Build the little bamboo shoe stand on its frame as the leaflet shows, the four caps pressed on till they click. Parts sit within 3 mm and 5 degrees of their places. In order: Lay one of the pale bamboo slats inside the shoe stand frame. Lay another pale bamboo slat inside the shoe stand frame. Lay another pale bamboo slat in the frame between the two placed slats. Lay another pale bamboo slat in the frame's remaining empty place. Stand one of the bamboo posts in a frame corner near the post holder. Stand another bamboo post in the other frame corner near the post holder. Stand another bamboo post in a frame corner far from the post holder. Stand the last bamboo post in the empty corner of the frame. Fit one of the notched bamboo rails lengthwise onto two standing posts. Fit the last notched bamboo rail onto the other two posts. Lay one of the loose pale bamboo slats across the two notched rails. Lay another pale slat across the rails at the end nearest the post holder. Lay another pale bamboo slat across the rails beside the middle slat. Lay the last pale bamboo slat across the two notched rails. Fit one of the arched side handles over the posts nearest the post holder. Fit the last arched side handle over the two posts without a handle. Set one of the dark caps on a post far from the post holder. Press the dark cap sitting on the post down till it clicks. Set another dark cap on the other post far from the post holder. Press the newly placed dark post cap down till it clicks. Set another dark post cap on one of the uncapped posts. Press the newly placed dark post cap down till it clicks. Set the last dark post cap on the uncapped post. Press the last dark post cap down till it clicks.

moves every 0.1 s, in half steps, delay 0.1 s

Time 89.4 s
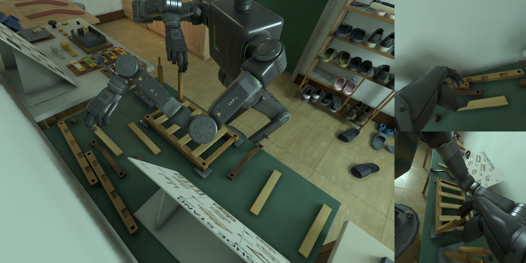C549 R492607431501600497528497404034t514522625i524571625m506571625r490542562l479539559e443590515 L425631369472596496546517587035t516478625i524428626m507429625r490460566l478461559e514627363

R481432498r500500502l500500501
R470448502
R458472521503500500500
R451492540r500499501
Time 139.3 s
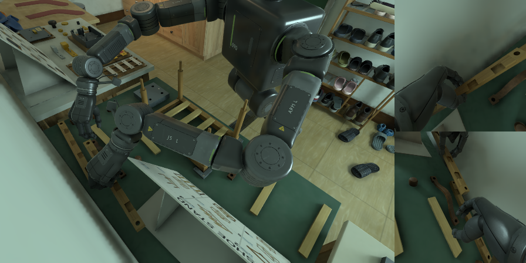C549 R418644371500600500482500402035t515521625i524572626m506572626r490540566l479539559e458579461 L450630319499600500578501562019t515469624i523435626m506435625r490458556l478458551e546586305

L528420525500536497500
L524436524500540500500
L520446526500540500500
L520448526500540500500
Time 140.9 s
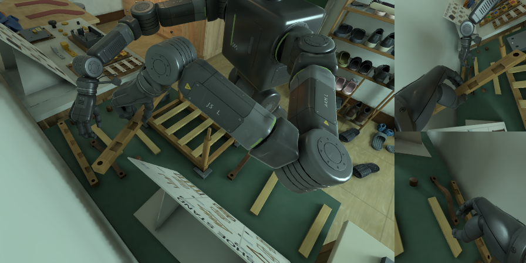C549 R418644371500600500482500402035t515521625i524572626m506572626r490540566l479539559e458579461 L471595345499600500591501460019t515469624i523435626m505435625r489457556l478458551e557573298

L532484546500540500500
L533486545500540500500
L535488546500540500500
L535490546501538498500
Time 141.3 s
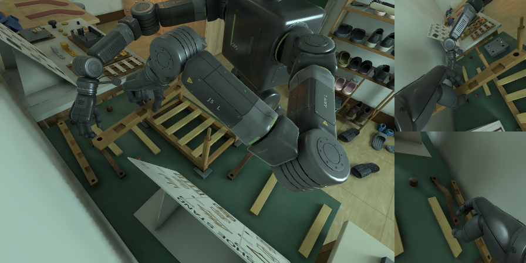C549 R418644371500600500482500402035t515521625i524572626m506572626r490540566l479539559e458579461 L478592353499600500577501436019t515469624i523435626m505435625r489457556l478458551e556574298

L535492546501540498500
L536494545500540500500t500485495m500508497
L538494546500540500500
L536496545500538500500
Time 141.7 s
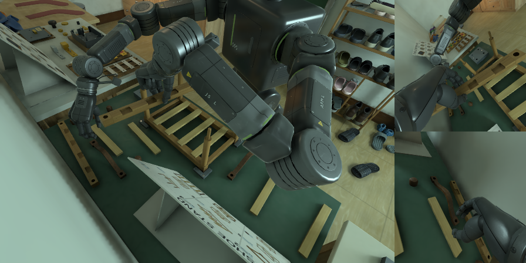C549 R418644371500600500482500402035t515521625i524572626m506572626r490540566l479539559e458579461 L485591362499600500556501417019t515469624i523435626m506435625r489457556l478458551e553575299

L535496546501540498500e482502506
L536498545501540498500
L536498545500540500500
L536500545500540500500
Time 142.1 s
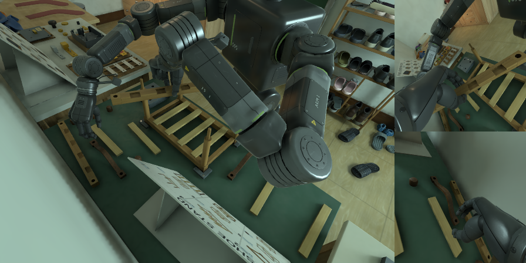C549 R418644371500600500482500402035t515521625i524572626m506572626r490540566l479539559e458579461 L492591371500600501531501405019t514469624i523435625m506435625r489457556l478458551e549575301

L536502545500538500500
L538502546501538498500
L537502543501540498500
L537504543500540500500
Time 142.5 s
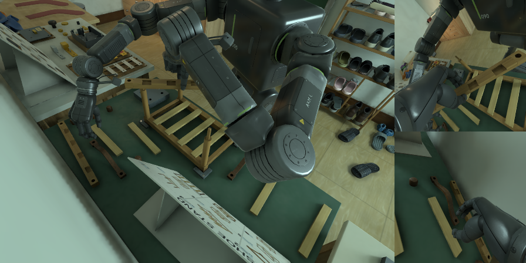C549 R418644372500600500482500402035t515521625i524572626m506572626r490540566l479539559e458579461 L499592380500600501504501400019t514469624i523435625m506435625r489457556l478458551e543577305

L537504543500540500500
L538506546500540500500
L536506542500538500500
L537506543501538498500
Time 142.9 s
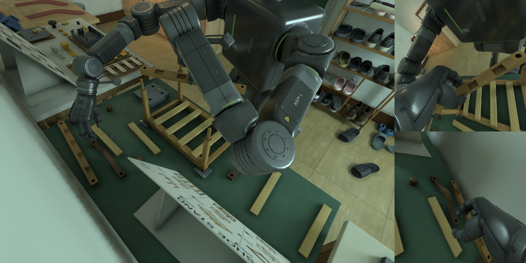C549 R418644372500600500482500402035t515521625i524572626m506572626r490540566l479539559e458579461 L506593388501600501476501403019t514469624i523435625m506435625r489457556l478458551e536579310

L537506543501540498500e462504528
L537508543500540500500
L536508542500538500500
L537508540500536500500
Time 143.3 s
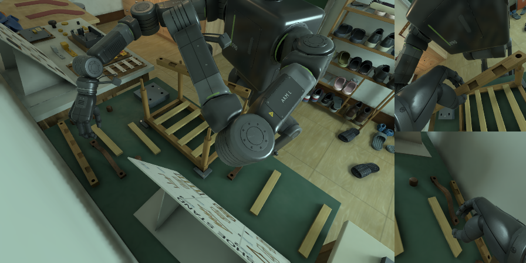C549 R418644372500600500482500402035t515521625i524572626m506572626r490540566l479539559e457579461 L513595396501600501450502413019t514469624i523435625m506435625r489457556l478458551e528580316

L532508536500530500500
L527506530500526500500t502484495
L519504521500518500500
L511500512501512498500
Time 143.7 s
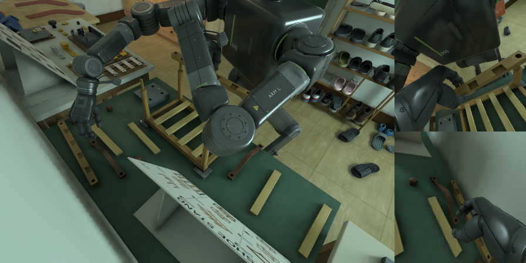C549 R418644372500600500482500402035t515521625i524572626m506572626r490540566l479539559e457579461 L519597403502600501434502425019t514469624i523435625m506435625r489457556l478458551e522582322

L506500505
hold
hold
hold
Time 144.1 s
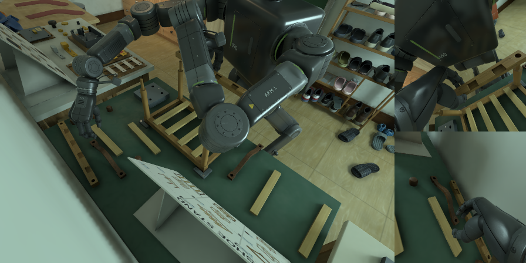C549 R418644372500600500482500402035t515521625i524572626m506572626r490540566l479539559e458579461 L520597404502600501431503428019t514469624i523435625m506435625r489457556l478458551e521582323

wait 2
R498498499498504499500 L502496501499500502500
R497498495497508500500
R492498491496514502500
R489496488495518503500
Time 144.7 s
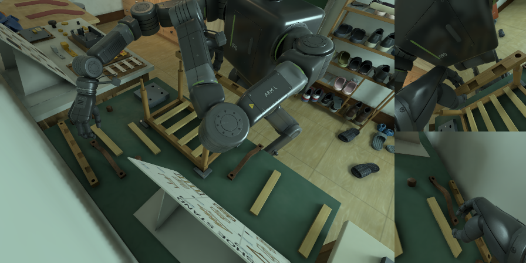C549 R417644371500600499478499402035t515521625i524572626m506572626r490540566l479539559e458579461 L520597404502600501431502428019t514469624i523435625m506435625r489457556l478458551e521582323

R483496483492526504500 L503498500
R479498478490532502500e503486484
R478498477489536504500
R475496477491536505500
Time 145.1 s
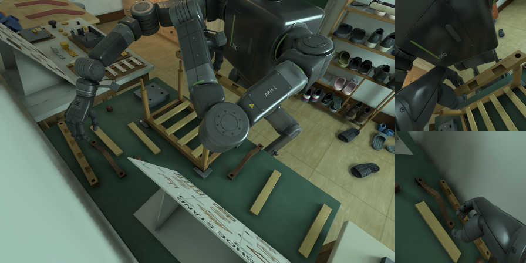C549 R413644367498600494460494408035t515521625i524572626m506572626r490540566l479539559e458576458 L520597404502600501431502428019t514469624i523435625m506435625r489457556l478458551e521582323

R476498476489536507500
R476498476489536507500
R479498475491536508500
R479498478492534507500
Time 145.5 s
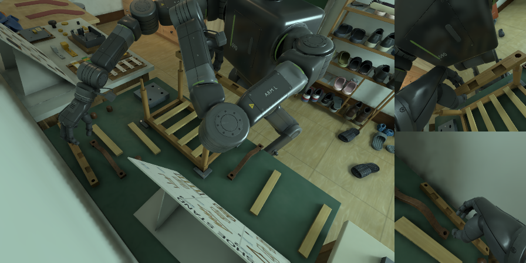C549 R407644362491599488440485422035t515521625i524572626m506572626r490540566l479539559e459574452 L520597404502600501431502428019t514469624i523435625m506435625r489457556l478458551e521582323

R482496481492528507500
R486496486493524505500
R493498489496516505500
R497498495497510503500
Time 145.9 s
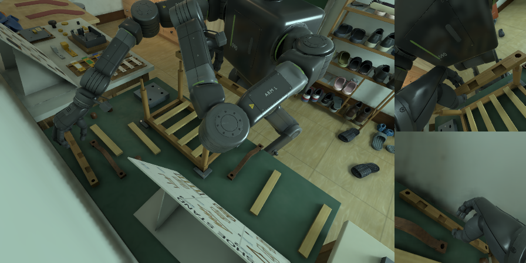C549 R403644358485598486427480435035t515521625i524572626m506572626r490540566l479539559e461575447 L520597404502600501431502428019t514469624i523435625m506435625r489457556l478458551e521582323

R498498499 Lt503484496i499509497
R500498500500502500500
hold
hold
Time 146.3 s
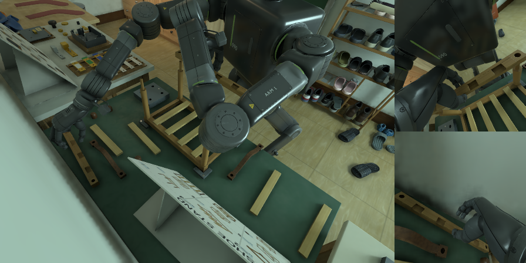C549 R403644357484598486425479437035t515521625i524572626m506572626r490540566l479539559e462576446 L520597404502600501431502428019t515470625i523436625m506436625r489457556l478458551e521582323

hold
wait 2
L502500501
hold
hold
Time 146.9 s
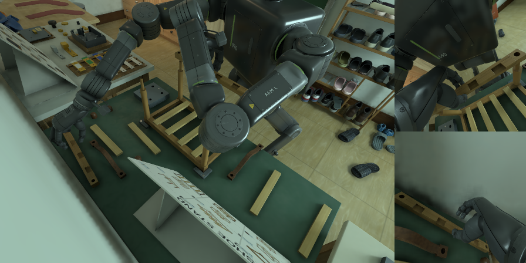C549 R403644357484598486425479437035t515521625i524572626m506572626r490540566l479539559e462576446 L520597404502600501431502428019t515470625i523436625m506436625r489457556l478458551e521582323

Lt501483495m500506498
hold
hold
L506500502497502500500
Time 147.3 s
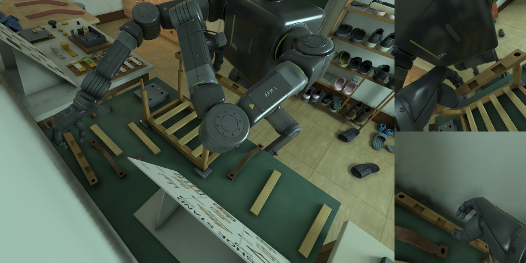C549 R403644357484598486425479437035t515521625i524572626m506572626r490540566l479539559e462576446 L520598404502600501431502428019t515470625i523436625m506435625r489457556l478458551e521582323

L509502502494504501500
L507502501
hold
hold
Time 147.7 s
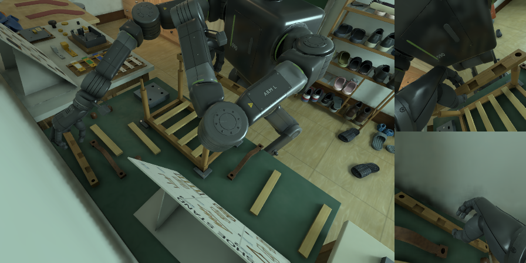C549 R403644357484598486425479437035t515521625i524572626m506572626r490540566l479539559e462576446 L521598404502600498430500429019t515470625i523436625m506435625r489457556l478458551e521582324

L502498501
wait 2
L502498501500498500500
L502498501499496502500
hold
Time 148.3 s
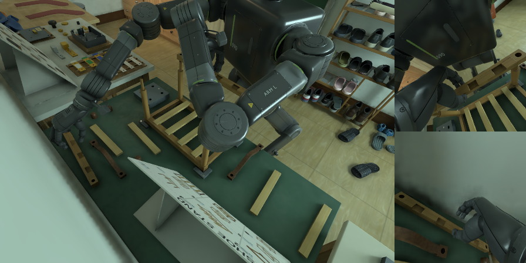C549 R403644357484598486425479437035t515521625i524572626m506572626r490540566l479539559e462576446 L521598404501600498431500428019t515470625i523436625m506435625r489457556l478458551e521582323

L503498503500498500500
hold
hold
hold
L503500500502500501500
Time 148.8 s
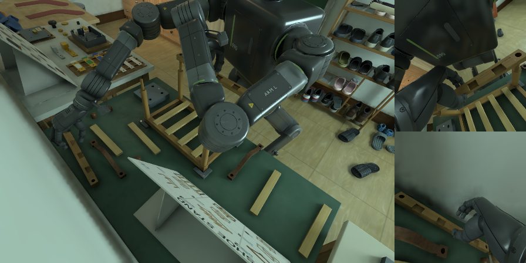C549 R403644357484598486425479437035t515521625i524572626m506572626r490540566l479539559e462576446 L521598404501600498431500427019t515470625i523436625m506435625r489457556l478458551e521582323

L503502500
L502506501
L502506501
L502508501
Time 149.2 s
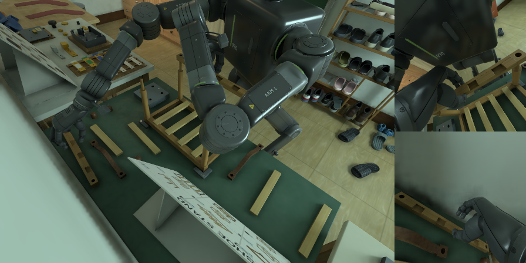C549 R403644357484598486425479437035t515521625i524572626m506572626r490540566l479539559e462576446 L521600404501600499431500427019t515470625i523436625m506435625r489457556l478458551e522583323

L502508501
hold
L502500501
hold
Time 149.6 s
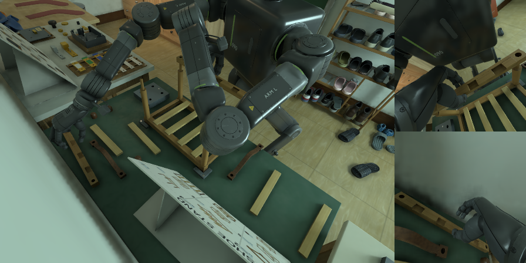C549 R403644357484598486425479437035t515521625i524572626m506572626r490540566l479539559e462576446 L521601404501600499431500427019t515470625i523436625m506435625r489457556l478458551e522584323

hold
L502504501
L500510500
L500516500
L502520501
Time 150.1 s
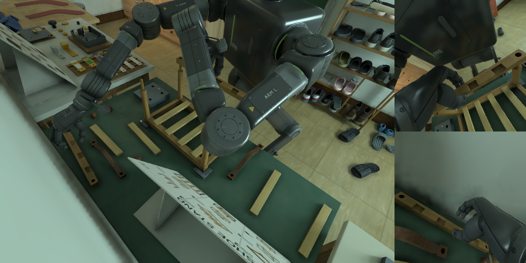C549 R403644357484598486425479437035t515521625i524572626m506572626r490540566l479539559e462576446 L521603404501600499431500427019t515470625i523436625m506435625r489457556l478458551e523585323

L503522503
L502522501
L502522501
L502522501
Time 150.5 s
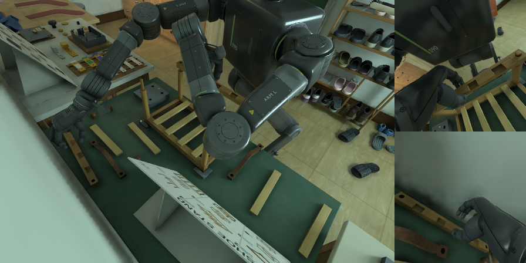C549 R403644357484598486425479437035t515521625i524572626m506572626r490540566l479539559e462576446 L521608404501600499431500427019t515470625i523436625m506435625r489457556l478458551e524588322

L502516501
L502508501
L502502501
L502500501
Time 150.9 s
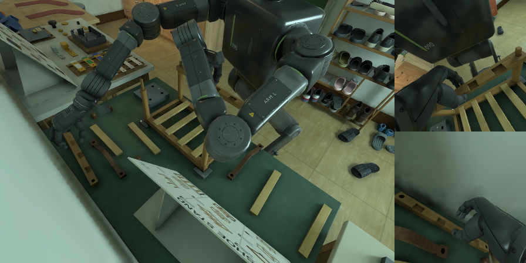C549 R403644357484598486425479437035t515521625i524572626m506572626r490540566l479539559e462576446 L521611404501600499431500427019t515470625i523436625m506435625r489457556l478458551e525590322

hold
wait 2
R503510503 Lt501492498i500504499m500504499
R503522503e506512489 Lt501500500i500501500m500501500
R503534500 Lt500501500i500499500m500499500
